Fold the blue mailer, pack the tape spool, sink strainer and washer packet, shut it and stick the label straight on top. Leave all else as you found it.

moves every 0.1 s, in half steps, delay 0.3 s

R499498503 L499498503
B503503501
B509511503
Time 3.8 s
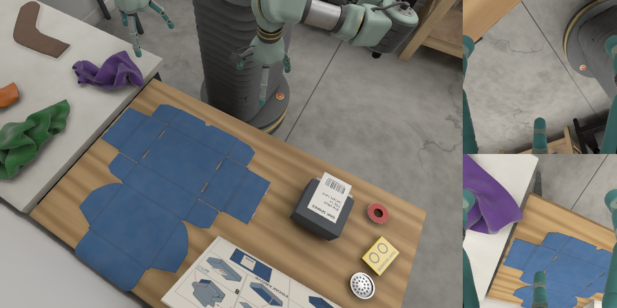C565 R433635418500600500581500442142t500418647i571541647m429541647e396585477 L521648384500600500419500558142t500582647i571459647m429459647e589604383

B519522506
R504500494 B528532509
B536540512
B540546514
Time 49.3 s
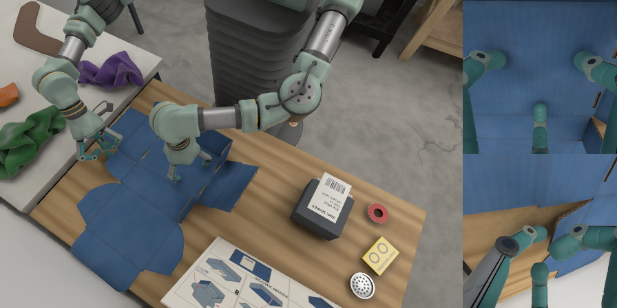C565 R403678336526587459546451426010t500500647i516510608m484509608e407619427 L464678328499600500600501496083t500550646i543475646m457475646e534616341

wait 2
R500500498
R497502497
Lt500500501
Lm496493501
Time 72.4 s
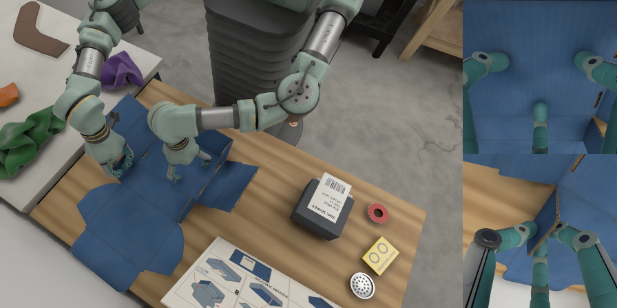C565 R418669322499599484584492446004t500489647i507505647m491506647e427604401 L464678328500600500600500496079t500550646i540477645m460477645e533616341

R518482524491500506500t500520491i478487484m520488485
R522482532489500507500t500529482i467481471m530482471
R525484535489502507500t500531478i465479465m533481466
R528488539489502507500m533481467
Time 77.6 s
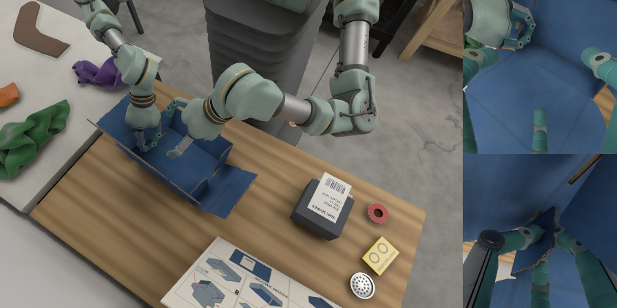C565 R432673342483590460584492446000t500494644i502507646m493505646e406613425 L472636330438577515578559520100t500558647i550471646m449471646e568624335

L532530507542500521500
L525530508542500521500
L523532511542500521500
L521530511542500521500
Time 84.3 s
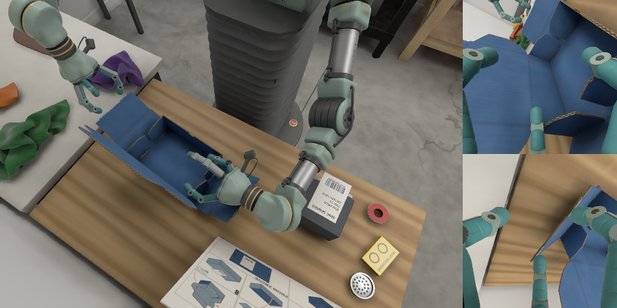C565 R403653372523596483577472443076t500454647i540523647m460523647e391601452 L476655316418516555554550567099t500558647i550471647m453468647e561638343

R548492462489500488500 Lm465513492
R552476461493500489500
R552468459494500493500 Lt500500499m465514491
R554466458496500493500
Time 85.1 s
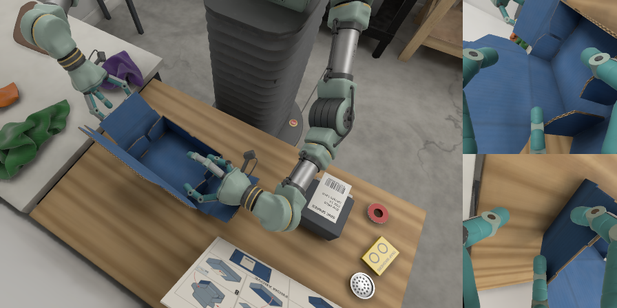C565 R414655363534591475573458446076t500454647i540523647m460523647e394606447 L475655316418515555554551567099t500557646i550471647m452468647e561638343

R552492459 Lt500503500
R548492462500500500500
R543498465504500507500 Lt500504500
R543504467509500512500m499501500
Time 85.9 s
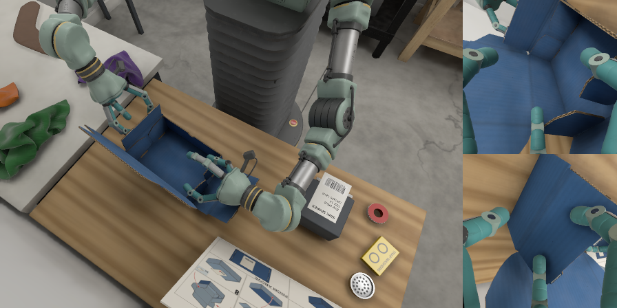C565 R432652350534591475573458446075t500454647i540522646m460522647e400606432 L475655316418515554554551567099t500557647i550471646m452468647e561638343

R512540489494500491500
R507540494490500486500 Lt500505500
R503528497491500488500m500502500
hold
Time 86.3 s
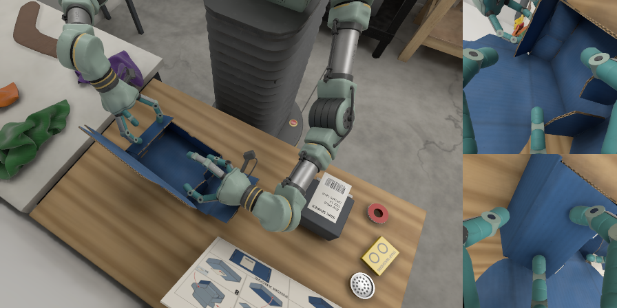C565 R436656347530593478575463445076t500454647i540522646m460523646e403608428 L475655316418515555554551567099t500557647i550471646m452468647e561638343

Lt500505499
Ri500501501
Rm500499500
hold
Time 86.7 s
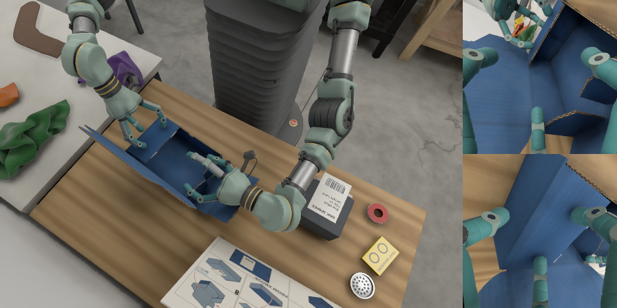C565 R437660346536589473572455447076t500454647i540523646m460524646e403612430 L475655316418515554554551567099t500558647i550471647m452468647e561638343

R501506498t500502500i498499501m501498500 Lm465516489
R504514493t500511500i491494500m509494500
R509528487t500512500i490493500m510493500
R511538487507500511500t500512500i490494500m510494500 Lm464514490
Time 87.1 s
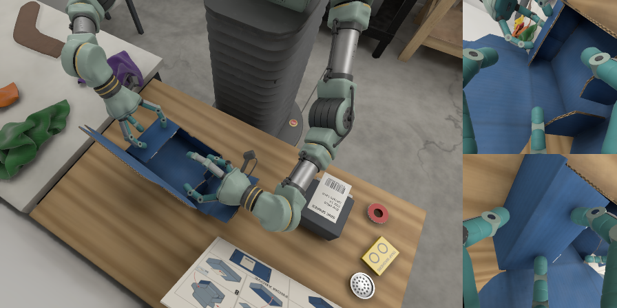C565 R437660346536589473572455447077t500454647i540524647m460524646e403612430 L475655316418515554554551567099t500558647i550471647m452468647e561638343

R510542489518500522500t500512500i489493500m510494500
R508542492524500533500t500499500i489493500m510494500 L503540505m463513490
R509544494529500536500i489493500m510493500
R507548494530500538500i488492499m510493500
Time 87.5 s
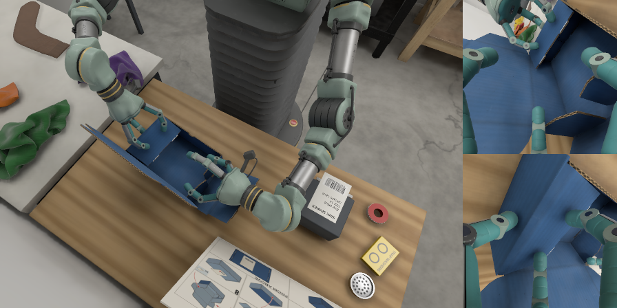C565 R438664345534591475573458446057t500465647i532519647m468519647e405613427 L475655316418515555554551567098t500558647i550471647m452470647e561638343

R501544498530500538500i489492500m510493500
R498536499524500533500t500501500i490493500m511493500 Lm463513490
R494528501519500526500t500512497i489492494m511493494 Lm462512490
R493518504t500525492i476485483m523486484
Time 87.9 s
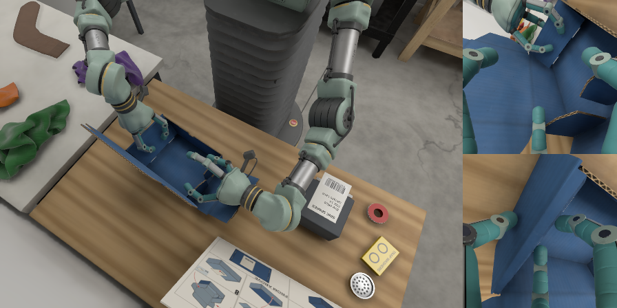C565 R439671345514599490579483441041t500463647i520513647m479513647e412608416 L475655316418515555554551567099t500558647i550471646m452470647e561638343

R491508504503502503500t500535484i467480470m532481471
R493502504497500495500t500529486i474484477m526485478
R496498501492500492500t500524488i477489481m523490482 Lm463513489
R496496501491498490500i476490481m523490483
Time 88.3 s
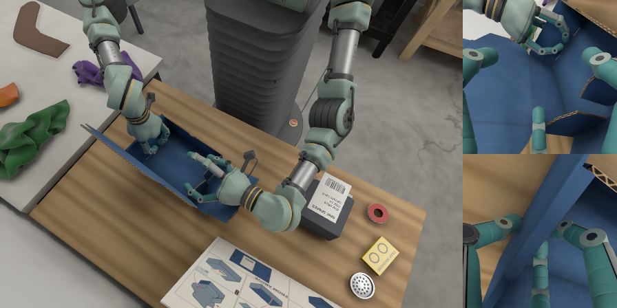C565 R438676346499600501580501440010t500474644i505503641m494503640e416607411 L475655316418515555554551567100t500558647i550471647m451470647e561638343

R495496503491500490500i476489481
R495496503494500491500t500521489m524489482
R493498504496500493500t500522489i475488479m524489481 Lt500504499
R493498504m525488480
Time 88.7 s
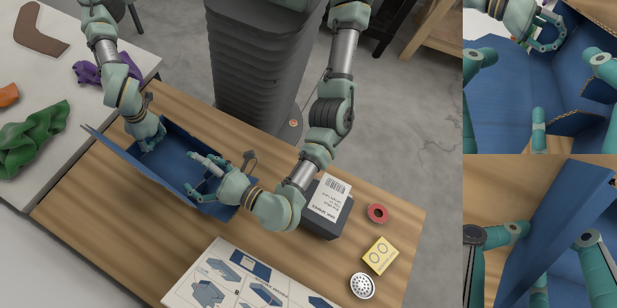C565 R436676346504600497580495440004t500480643i505500640m495500640e413608415 L475655316417515554554551567100t500558646i550471647m451470647e561638343

R493500504t500521488i474486477m525487479
R495502503502500501500t500521488 Lt500504500
R496504501506500507500t500521488i473485477m526486478
R496506501509500512500
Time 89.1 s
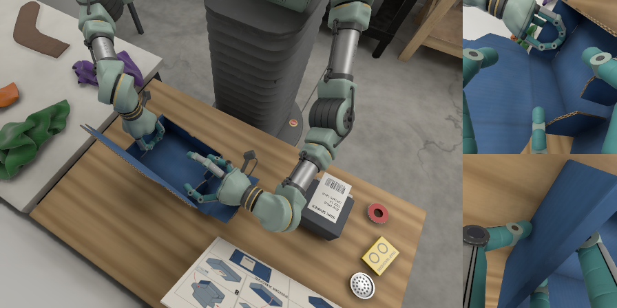C565 R436676347508600495580491441003t500483643i505502642m495502641e412609417 L475655316418515555554551567100t500558646i550471646m451470647e561638343

R498510500510500514500
R498514500512500516500i473485476
R498518500512502516500m526485478
R496522501512502516500 Lt500504500
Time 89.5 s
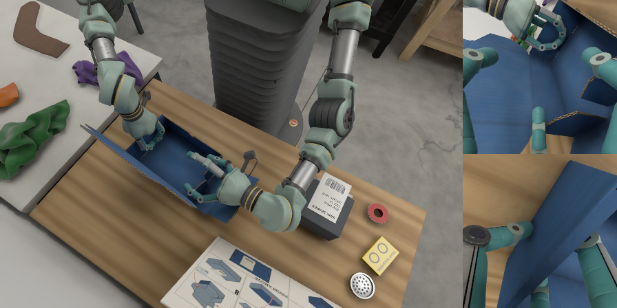C565 R436676347504600497580495441003t500483643i504502642m495503641e413608414 L475655316418515555554551567100t500558646i550471647m451470647e561638343

R496526501512502514500t500522487
R496528501511500512500
R496528501509500510500
R497528503m526485477 Lm464513489
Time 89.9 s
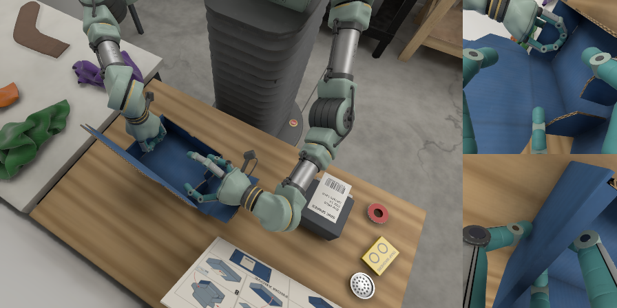C565 R436677347495600503580506440003t500483643i504503642m495503641e417606410 L475655316418515555554551567100t500558647i550471646m451470647e561638343

Rt500521488
R495526503
Lm465514489
hold
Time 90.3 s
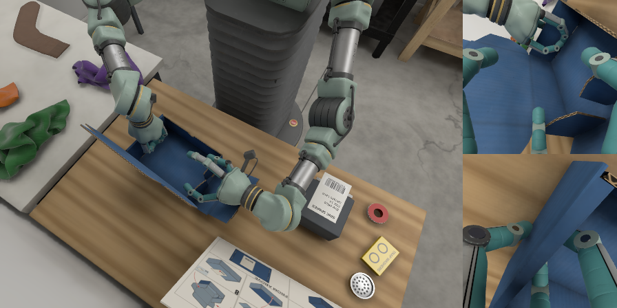C565 R436677347490599506579512440003t500483643i504503642m495503642e420605408 L475655316418515555554551567100t500558647i550471647m450469647e560638343

hold
R495532503505500503500 Lm465514489
R496536501507500504500
R496540501507500504500
R497540503 Lt500505499
R495538503 Lm466514490
hold
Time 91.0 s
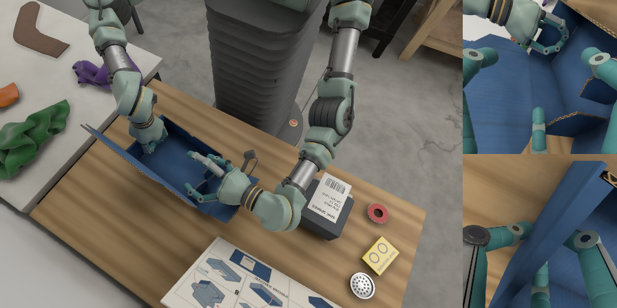C565 R436678347488599508579514440003t500483643i504503642m495503642e421605406 L475655317418515555554551567100t500558647i550471647m450469647e560638343

Lm466514490
R497530503
Lm466515490
hold
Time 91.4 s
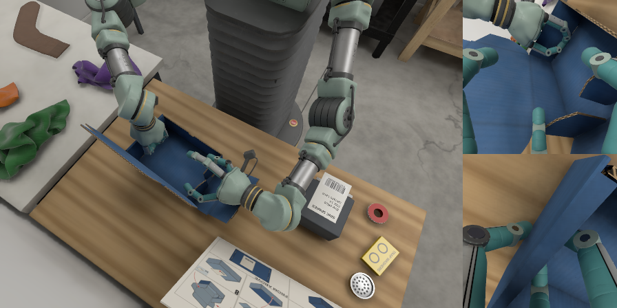C565 R436679347487599509579515441002t500483643i504502642m495502641e422606406 L475655317418515555554551567100t500558646i550471647m450469647e560638343

hold
R495528503493498489500 Lt500505500
R493528506487498479500 Lm467515491
R493526506478500468500
R491526506477500466500
R493526506477500466500i473485476
R493528506478500468500 Lm467515491
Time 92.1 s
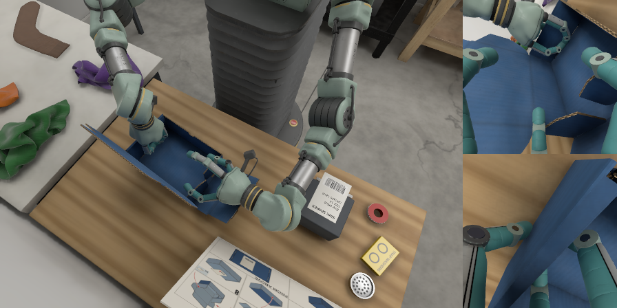C565 R436679347494600504580507441002t500483642i504502642m495502641e417608411 L475655317418515555554551567100t500558647i550471647m450470647e560638343

R495528505481500474500
R495528505484500477500
R497532503490500484500t500518491
R497534503493500489500
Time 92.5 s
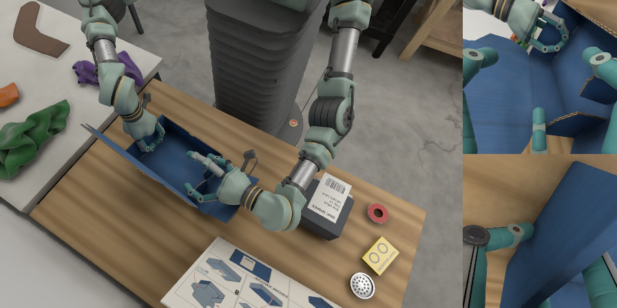C565 R435679347512599490579484441002t500485641i504504643m495504642e410613420 L475655317418515555554551567100t500559647i550471647m450470647e560638343

R497536503
R497540503 Lt500504499
R497540503498498490500 Lm468516491
hold
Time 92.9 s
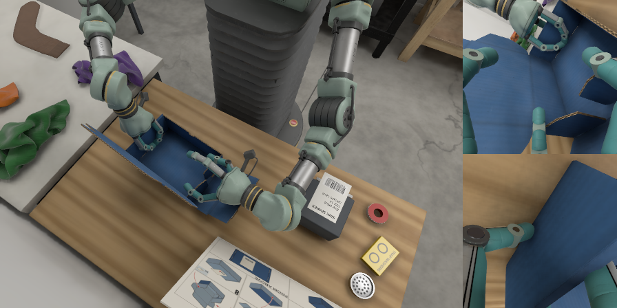C565 R435679347518597485578477442002t500485641i505504643m495504642e408615423 L475655317418515555554551567100t500558647i550471646m450470647e560638343

hold
hold
R497544503 Lm468516492
R497546503 Lm469516492
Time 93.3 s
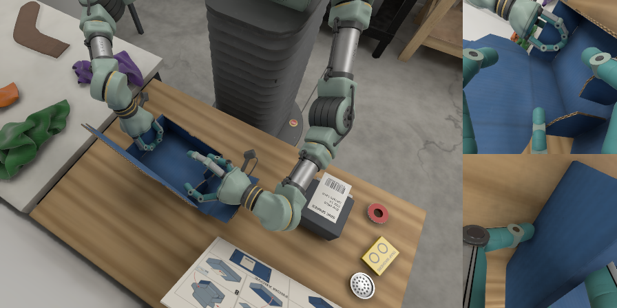C565 R435679347518597485578477442002t500485640i505504643m495504642e409615423 L475655317418515555554551567100t500558646i550471647m450470647e560638343

R497550503
R497554503 Lt500505500
R497556503 Lm470517491
R497558503
hold
Lm471518491
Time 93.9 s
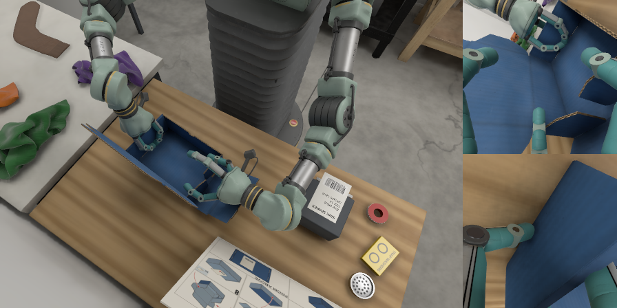C565 R435679347518597485578477442002t500485640i505504643m495504642e409615423 L476655317418515555554552567101t500558647i550471647m449469647e560638343

Lm472518492
hold
Lm472518492
hold
Lt500505499m473519492
Rt500496505
Rt500480509
Rt500476508 Lm473519492
Rt500474508
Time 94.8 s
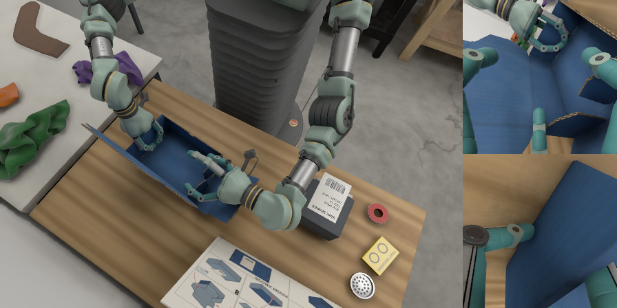C565 R435679347518597485578477442002t500485640i505504642m495504642e409615422 L476655317418515555554552567101t500558647i550471647m449470647e560638343

R494558508499500494500 Lm473519493
R492558508t500480509 Lm473519493
hold
hold
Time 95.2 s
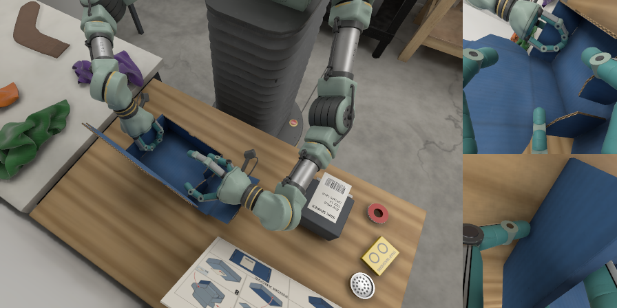C565 R436679346520597484578474443004t500479640i505500642m495500641e409616423 L476655317418515555554552567100t500558646i550471647m450470647e560638343

hold
L500542502512498489500m474519493
hold
Lt500505500
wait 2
R492548508501500498500t500497503i486493489m514494490
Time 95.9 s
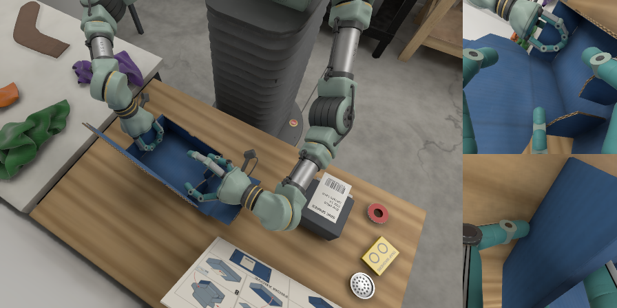C565 R436679346520597483578474443004t500479640i505499642m495499641e409616423 L475655317418515555554551567100t500558646i550471647m450470647e560638343

R494536508504500499500t500499500i501500500m499500500
R493526506t500498500i503500500m497500500
R495514505504500501500t500497501i504500501m496500500
R497504505i504499501 Lm471517492
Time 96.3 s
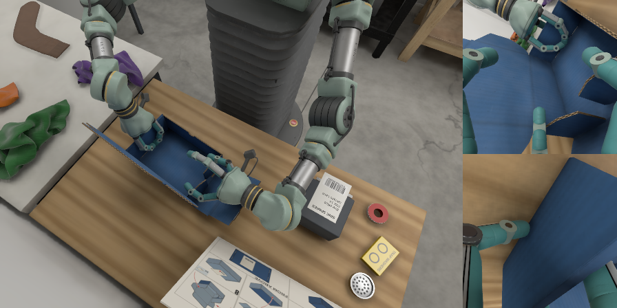C565 R436679346519597484578475442004t500480640i505501641m495501641e409616423 L475655317418515555554551567099t500559647i550471647m451471647e560638343

R497494505505500503500
R499486502508500506500t500496502 L504540507m468515491
R498482500511500512500i503497501m499497500 Lt500503499
R498480500512500516500t500500501i502496500m501496499 Lm466514491
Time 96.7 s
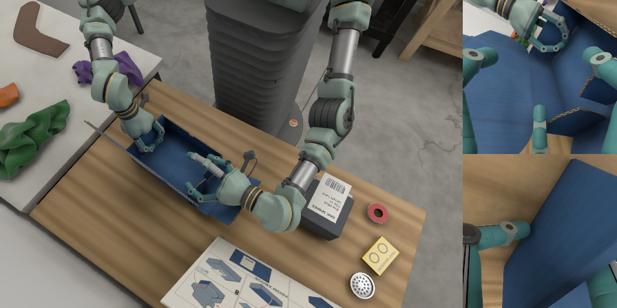C565 R436679346518597486578477442009t500479640i507503641m492503641e409615422 L475655316418515555554550568097t500560647i550471647m454473647e561638343

R498484500510500516500t500504499i500496500m502496499 Lt500502499m465513491
R498490500507500511500t500506499i499495500m503496499 Lt500502500m465513491
Rt500507499m503495499 Lm464512491
Rt500506499i498495499m504495498 Lm463512491
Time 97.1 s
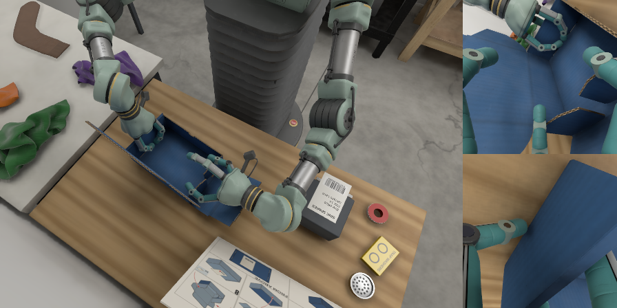C565 R436676346511599492580487441011t500477641i508503643m491503642e411610418 L476655316417515554554550568097t500559646i550471647m454473647e561638343

Rt500506499i498495498
Rt500506498i497494497m505495496 Lm463511490
R496498501t500507498i496494497m506494496 Lm463511490
Rt500507497 Lm462511489
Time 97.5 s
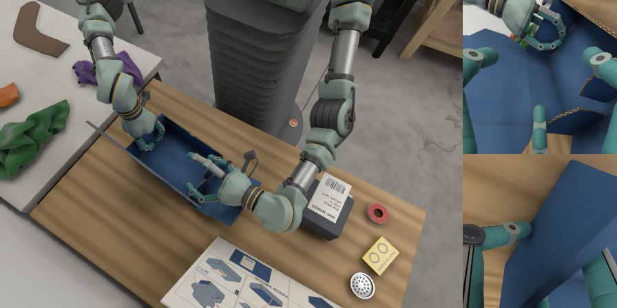C565 R436676346508599493580489441008t500481641i508502644m492502643e411610417 L476655316417516554554550568098t500559646i550471647m453473647e562638343

Rt500508496i496493496m506493495
Ri496493495 Lt500502500m461510489
Rt500508496i496492495m506492494
Ri496492494
Rm506492493 Lm460509488
Ri495491494
Rt500508497m507491493 Lm460509488
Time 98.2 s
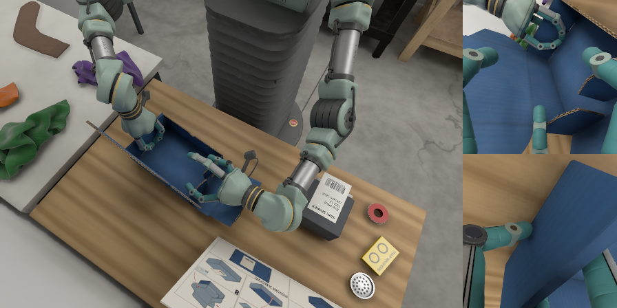C565 R436676347508599494580489441007t500482641i508503644m492503643e411609417 L476655316417516554554550568098t500558647i550471647m452472647e562638343

Ri495490494m507491493 Lm460509488
hold
Rt500508497m507490492 Lm459508487
Ri495489493
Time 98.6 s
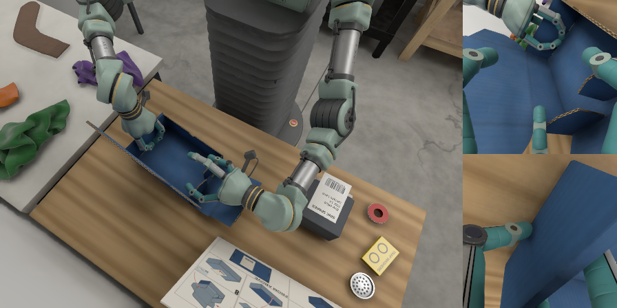C565 R436676347508599494580489441007t500482641i508503643m492503642e411609417 L476655316417516554554551568098t500558647i550471646m452472647e562638343

Rt500508497i494489493
Rt500508498m508489492 Lm459508487
Ri494489493
Ri494488493 Lm459508487
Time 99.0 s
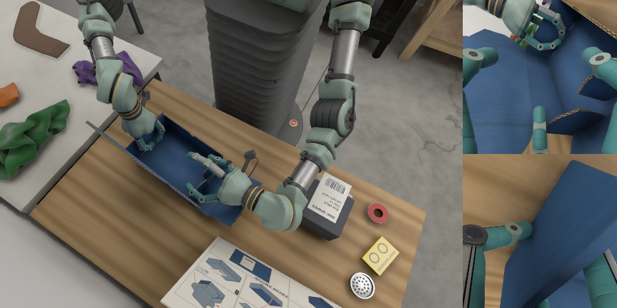C565 R436676347508599494580490441006t500482642i507502643m492502642e411609417 L476655316417516554554551568099t500558647i550471647m451472647e562638343

Rm508488491
Ri494488492 Lt500503501
Rt500509497i493487492m509488491
hold
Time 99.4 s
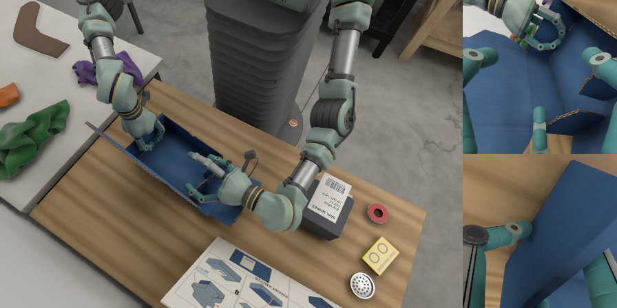C565 R436676347508599494580490441007t500482643i507502643m492502642e411609417 L476655316417516554554551567099t500558647i550471647m451471647e562638343

Rm509487490 Lt500502500m459508487
Rt500509496i493487491 Lt500502499
Ri493486491
Rm510487490 Lt500502499m459508486
Lt500502499
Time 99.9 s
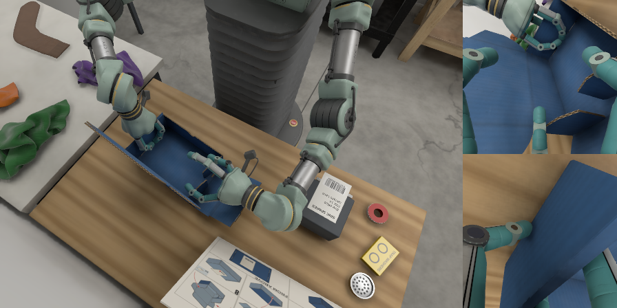C565 R436676347508599494580490441006t500482643i507502643m492502642e411609417 L476655316417516554554551567100t500559648i550471647m451471647e562638343

Ri492486490m510486489
hold
Ri492485490m510486489
Lm460509487
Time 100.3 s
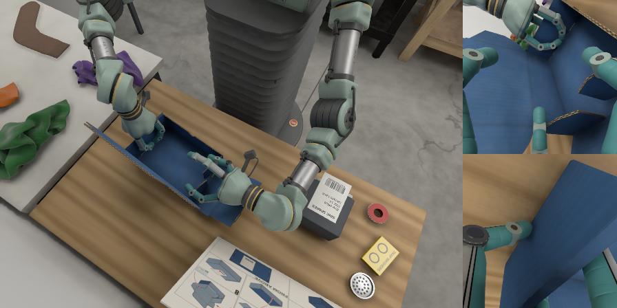C565 R436676346508599494580490441006t500482643i507502643m493502642e411609417 L476655316417516554553551567100t500559647i550471647m450471647e562639343

hold
Rt500510495m511486488 Lt500501500
Ri492485489 Lm461509487
Ri491485489
Rm511485488
Rt500513495i489483488m513484487 Lm461510487
R495502503t500504498i499489492m503490491
R495508503t500498502i511497497m493497496
R495512503t500494503i515500498m488501498 Lm462510488
R493512504t500492505i519503501m485503501
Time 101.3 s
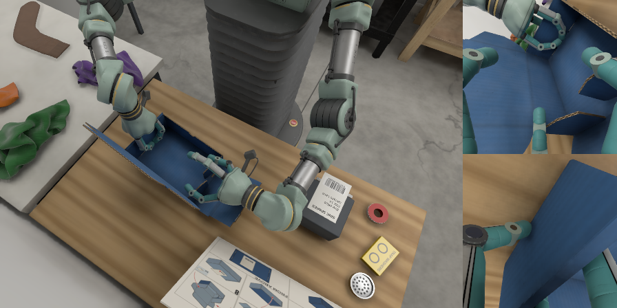C565 R436676346508599494580490441006t500481643i507501642m493501642e411609417 L476655316417516554553551567100t500558646i550471646m449470647e562638343

Rt500491504i519504502m484505503
Rt500493502i515507503m484505504
Rt500496500i511507503m487505504
Rt500498499i507506503m491507503 Lm462511488
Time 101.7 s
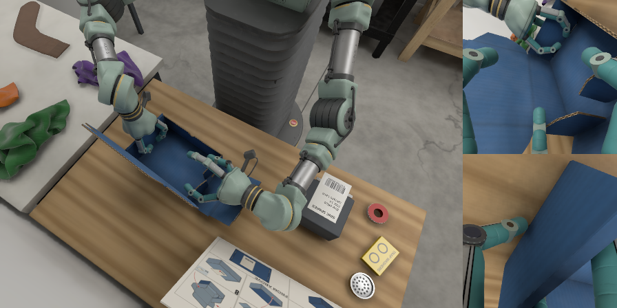C565 R436677347508599493580489441032t500473647i524505642m480505641e411610417 L475655316417515554554552567100t500558646i550471647m450470647e561638343

R500500498i500506503m497507503
Ri495504502m504506502 Lm463511488
Ri493503501m505503501
hold
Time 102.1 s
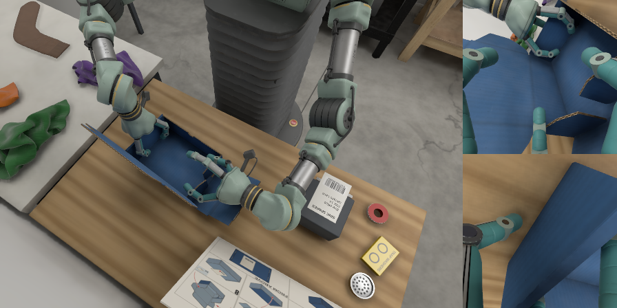C565 R435678347508599494580490441052t500469647i534513645m467512645e411611418 L475655316418515554554552567100t500558647i550471647m450470647e561638343

Rm503500500
Lm463511489
hold
hold
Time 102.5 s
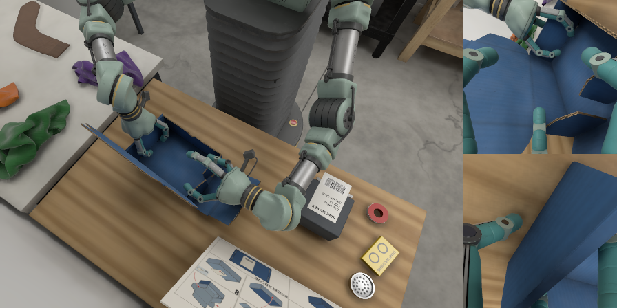C565 R435677347508599494580489441046t500469647i527516646m473516646e411610417 L475655316418515554554552567100t500558647i550471646m450470647e561638343

Lm463512489
R500500498 Lm464512489
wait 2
R501478496505500503500t500494500i504503500m495503500
R502454493508500508500t500488500i510506500m489506500
R504430493509500510500m490506500
R502422493509500510500
R494420499503500505500
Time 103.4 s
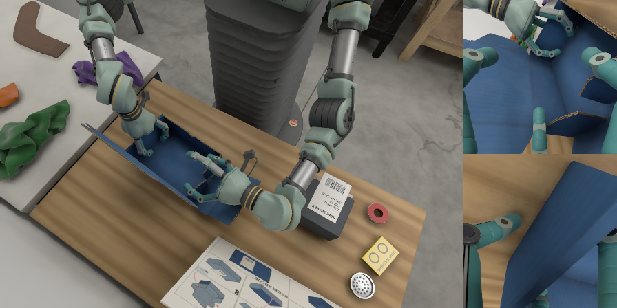C565 R435675347507600495580492441055t500464647i530518646m470518646e412608416 L475655316418515554554552567100t500558646i550471647m450470647e561638343

R485424506500500498500 Lm465513489
R473446517494500491500
R470470522493500487500
R472498521 Lt500502501
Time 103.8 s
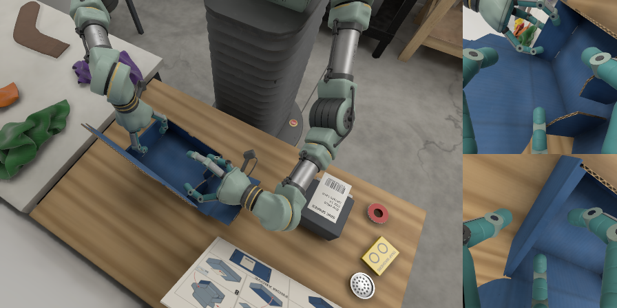C565 R435661347503600498580497441069t500457647i537521646m463522646e412598414 L475655316418515555554552567100t500558647i550471647m450470647e561638343

R479512515497500495500
R487522507
R495524503 Lm465513490
R498524500 Lt500501499
